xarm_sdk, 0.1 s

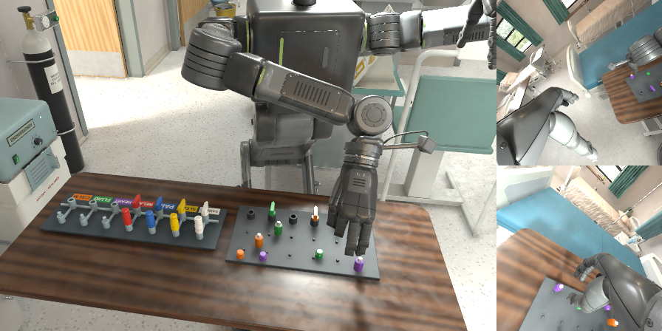R 563 4 956, 0 0 -100, 93 -37 0, 32, tips 16 24 124, 24 70 125, 7 70 125, -10 41 66, -21 40 59. L 354 270 1225, 0 0 -100, -100 0 0, 96, tips 15 12 123, 21 -106 124, 4 -106 125, -13 -107 122, -28 -104 102. Base. Camera 1052 -239 1476, -82 8 -57, 9 100 0
right.set_servo_cartesian([563.3, 3.6, 956.1, -179.8, 0.3, 68.2])
right.set_gripper_position(281)
right.move_thumb(15.5, 23.7, 124.4)
right.move_index(24.0, 70.4, 125.5)
right.move_middle(6.6, 70.4, 125.3)
right.move_ring(-9.6, 40.6, 66.3)
right.move_little(-21.2, 39.5, 59.1)
left.set_servo_cartesian([354.0, 270.3, 1225.2, 179.9, 0.0, -89.9])
left.set_gripper_position(850)
left.move_thumb(15.1, 12.0, 123.1)
left.move_index(21.1, -105.7, 124.2)
left.move_middle(4.0, -106.2, 125.3)
left.move_ring(-12.5, -106.9, 121.6)
left.move_little(-28.1, -104.4, 102.2)
base.move(0.0, 0.0, 0.0)

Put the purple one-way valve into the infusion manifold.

right.set_servo_cartesian([568.9, 21.2, 936.1, -180.1, -0.1, 68.4])
right.set_gripper_position(279)
right.move_thumb(15.4, 23.7, 124.4)
right.move_index(24.0, 70.5, 125.5)
right.move_middle(6.6, 69.9, 125.3)
right.move_ring(-9.7, 40.6, 65.8)
right.move_little(-20.9, 39.6, 59.0)
left.set_servo_cartesian([353.9, 270.1, 1225.2, 179.9, -0.1, -89.9])
